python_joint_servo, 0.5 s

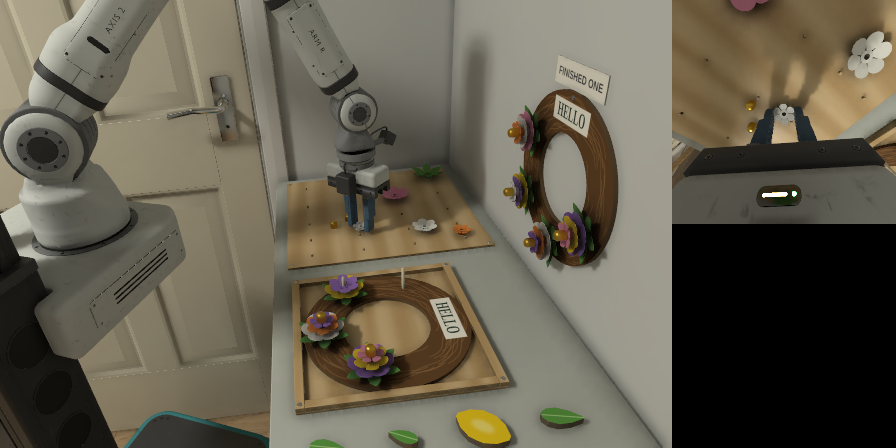R joints 56 39 116 -1 25 -34, 326 -391 19, 0 0 -100, -36 -93 1, 29. Torso joints 526. Base. Camera -473 -663 499, 81 33 -50, 33 -94 -8
arm.servo_j([0.972, 0.674, 2.024, -0.010, 0.441, -0.599])
arm.gripper.move(0.029)
torso.move(0.526)
base.move(0.000, 0.000, 0.000)

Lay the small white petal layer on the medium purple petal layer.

arm.servo_j([1.024, 0.546, 2.056, -0.008, 0.536, -0.557])
arm.gripper.move(0.028)
